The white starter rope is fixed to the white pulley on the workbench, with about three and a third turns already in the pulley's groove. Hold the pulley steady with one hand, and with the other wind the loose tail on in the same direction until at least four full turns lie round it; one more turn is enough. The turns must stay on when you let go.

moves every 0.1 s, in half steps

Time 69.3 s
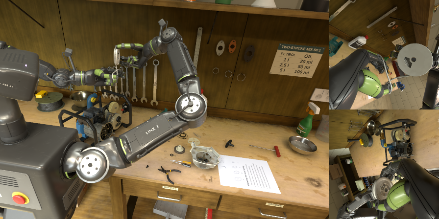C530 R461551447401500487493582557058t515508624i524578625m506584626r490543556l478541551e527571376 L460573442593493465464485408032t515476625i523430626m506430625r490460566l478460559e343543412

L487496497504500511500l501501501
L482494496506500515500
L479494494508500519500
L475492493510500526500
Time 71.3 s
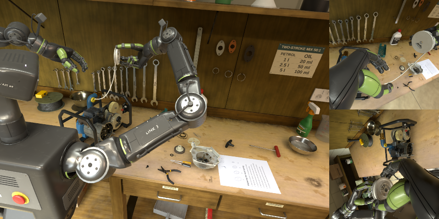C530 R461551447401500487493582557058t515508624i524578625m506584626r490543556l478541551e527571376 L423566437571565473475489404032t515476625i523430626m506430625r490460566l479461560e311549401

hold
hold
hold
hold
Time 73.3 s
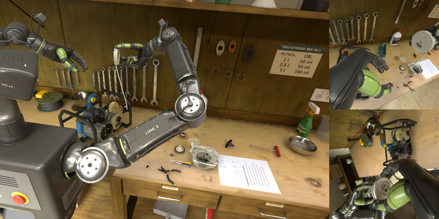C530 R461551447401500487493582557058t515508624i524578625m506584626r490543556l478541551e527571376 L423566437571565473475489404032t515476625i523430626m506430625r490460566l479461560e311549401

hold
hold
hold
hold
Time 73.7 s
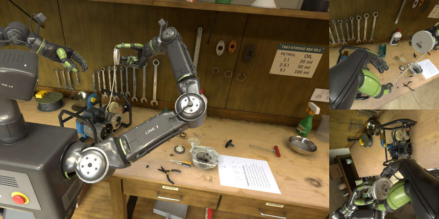C530 R461551447401500487493582557058t515508624i524578625m506584626r490543556l478541551e527571376 L423566437571565473475489404032t515476625i523430626m506430625r490460566l479461560e311549401

hold
hold
hold
hold
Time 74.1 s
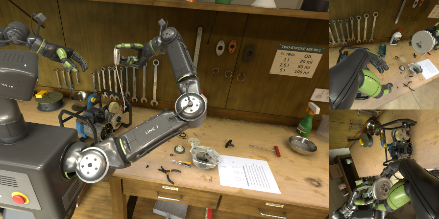C530 R461551447401500487493582557058t515508624i524578625m506584626r490543556l478541551e527571376 L423566437571565473475489404032t515476625i523430626m506430625r490460566l479461560e311549401

hold
hold
hold
hold
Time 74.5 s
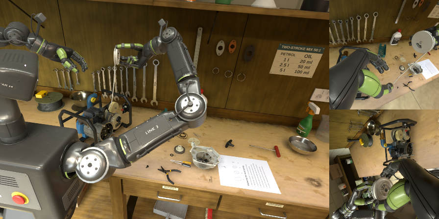C530 R461551447401500487493582557058t515508624i524578625m506584626r490543556l478541551e527571376 L423566437571565473475489404032t515476625i523430626m506430625r490460566l479461560e311549401

hold
hold
hold
hold
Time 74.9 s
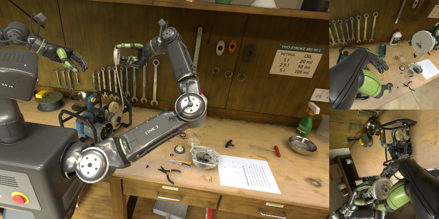C530 R461551447401500487493582557058t515508624i524578625m506584626r490543556l478541551e527571376 L423566437571565473475489404032t515476625i523430626m506430625r490460566l479461560e311549401

hold
hold
hold
hold
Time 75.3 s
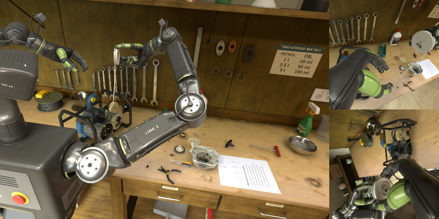C530 R461551447401500487493582557058t515508624i524578625m506584626r490543556l478541551e527571376 L423566437571565473475489404032t515476625i523430626m506430625r490460566l479461560e311549401

hold
hold
hold
hold
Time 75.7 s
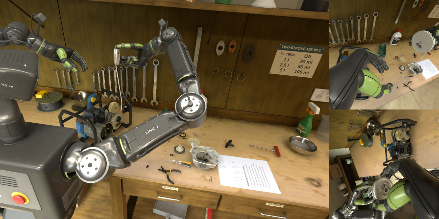C530 R461551447401500487493582557058t515508624i524578625m506584626r490543556l478541551e527571376 L423566437571565473475489404032t515476625i523430626m506430625r490460566l479461560e311549401

hold
hold
hold
hold
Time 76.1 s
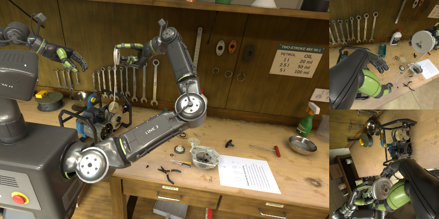C530 R461551447401500487493582557058t515508624i524578625m506584626r490543556l478541551e527571376 L423566437571565473475489404032t515476625i523430626m506430625r490460566l479461560e311549401

hold
hold
hold
hold
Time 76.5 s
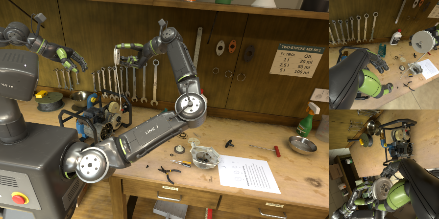C530 R461551447401500487493582557058t515508624i524578625m506584626r490543556l478541551e527571376 L423566437571565473475489404032t515476625i523430626m506430625r490460566l479461560e311549401

hold
hold
hold
hold
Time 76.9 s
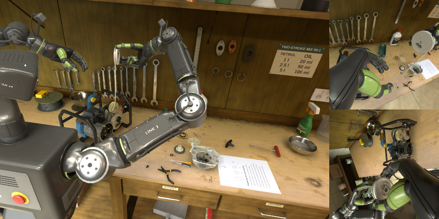C530 R461551447401500487493582557058t515508624i524578625m506584626r490543556l478541551e527571376 L423566437571565473475489404032t515476625i523430626m506430625r490460566l479461560e311549401

hold
hold
hold
hold
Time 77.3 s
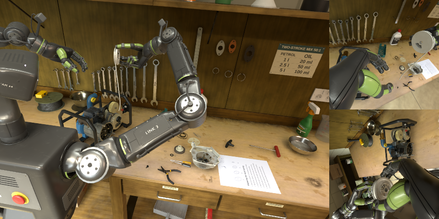C530 R461551447401500487493582557058t515508624i524578625m506584626r490543556l478541551e527571376 L423566437571565473475489404032t515476625i523430626m506430625r490460566l479461560e311549401

hold
hold
hold
hold
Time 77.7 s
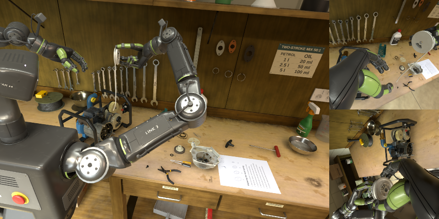C530 R461551447401500487493582557058t515508624i524578625m506584626r490543556l478541551e527571376 L423566437571565473475489404032t515476625i523430626m506430625r490460566l479461560e311549401

hold
hold
hold
hold
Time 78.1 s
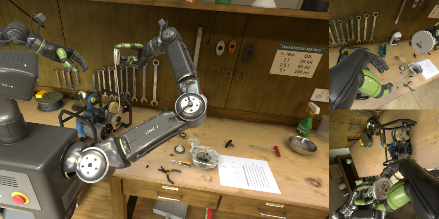C530 R461551447401500487493582557058t515508624i524578625m506584626r490543556l478541551e527571376 L423566437571565473475489404032t515476625i523430626m506430625r490460566l479461560e311549401

hold
hold
hold
hold
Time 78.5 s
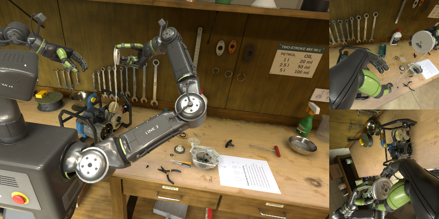C530 R461551447401500487493582557058t515508624i524578625m506584626r490543556l478541551e527571376 L423566437571565473475489404032t515476625i523430626m506430625r490460566l479461560e311549401

hold
hold
hold
hold
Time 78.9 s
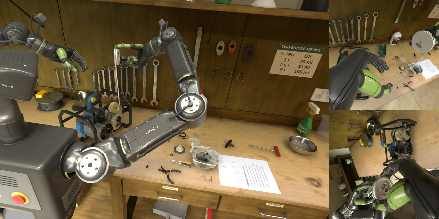C530 R461551447401500487493582557058t515508624i524578625m506584626r490543556l478541551e527571376 L423566437571565473475489404032t515476625i523430626m506430625r490460566l479461560e311549401

hold
R509504492500502500500
R524512486500506500500
R542518479501508498500
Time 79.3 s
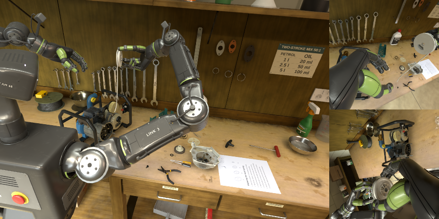C530 R464553446401500489494582557058t515508624i524578625m506584626r490543556l478541551e529573373 L423566437571565473475489404032t515476625i523430626m506430625r490460566l479461560e311549401

R554526473501508498500
R569534467500512497500
R581540464500514497500
R584542461498514499500
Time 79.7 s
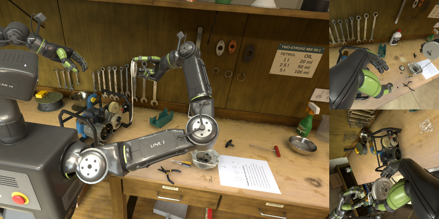C530 R482562439400501500501582557058t515508624i524578625m506584626r490543556l478541551e535582363 L423566437571565473475489404032t515476625i523430626m506430625r490460566l479461560e311549401

R584542461498514499500
R582540463500516497500
R582540463500516497500
R582542463500514497500
